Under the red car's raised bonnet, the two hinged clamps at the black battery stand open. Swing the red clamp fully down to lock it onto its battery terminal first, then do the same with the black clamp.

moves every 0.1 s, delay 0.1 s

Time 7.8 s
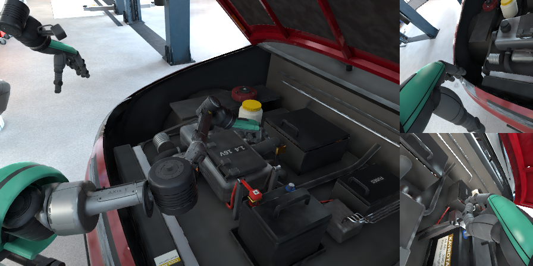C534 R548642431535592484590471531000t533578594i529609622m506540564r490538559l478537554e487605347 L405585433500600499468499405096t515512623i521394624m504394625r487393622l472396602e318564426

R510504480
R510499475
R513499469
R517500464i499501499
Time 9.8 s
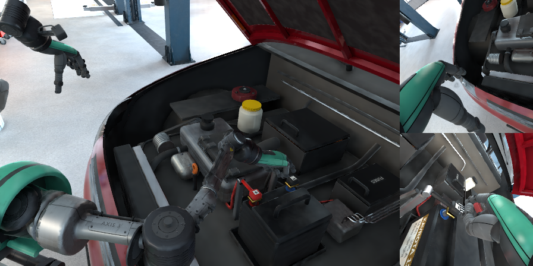C534 R560645399536592485590470531000t533578594i529609622m506540564r490538559l478537554e486613320 L405585433500600499468499405096t515512623i521394624m504394625r487393622l472396602e317564426

R470463491
R466467489
R464470488
R467476489
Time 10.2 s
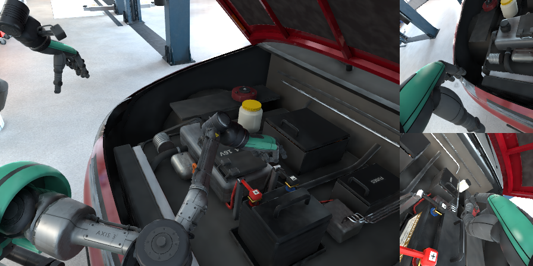C534 R547629395536592485590469531000t533578594i529609621m506540564r490538559l478537554e484616314 L405585433500600499468499405096t515512623i521394624m504394625r487393622l472396602e317564426

R474482492
R485490495
hold
R499500500
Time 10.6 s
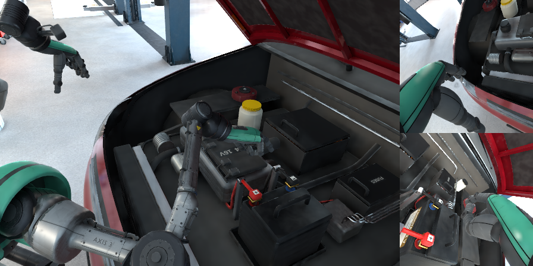C534 R538623392536592485590470531000t533578594i529609621m506540564r490538559l478537554e484617313 L405585433500600499468499405096t515512623i521394624m504394625r487393622l472396602e317564426

hold
hold
hold
hold
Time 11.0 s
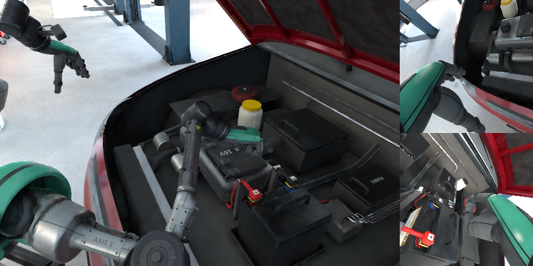C534 R538623392536592484590470531000t533578594i529609621m506540564r490538559l478537554e484617313 L405585433500600499468499405096t515512623i521394624m504394625r487393622l472396602e317564426

hold
hold
hold
hold
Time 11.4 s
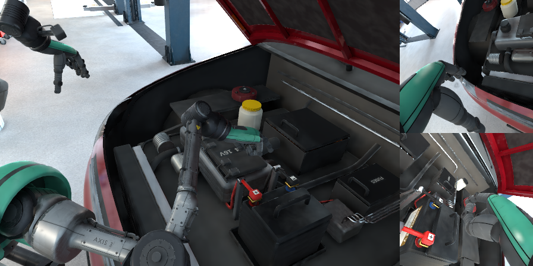C534 R538623392536592484590470531000t533578594i529609621m506540564r490538559l478537554e484617313 L405585433500600499468499405096t515512623i521394624m504394625r487393622l472396602e317564426

hold
hold
hold
hold
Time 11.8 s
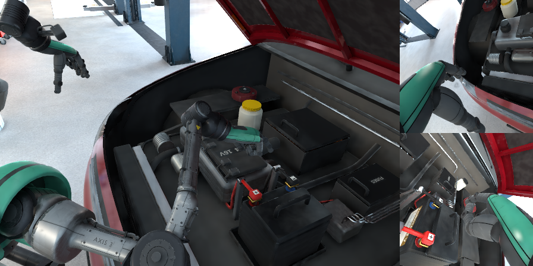C534 R538623392536592484590470531000t533578594i529609621m506540564r490538559l478537554e484617313 L405585433500600499468499405096t515512623i521394624m504394625r487393622l472396602e317564426

done
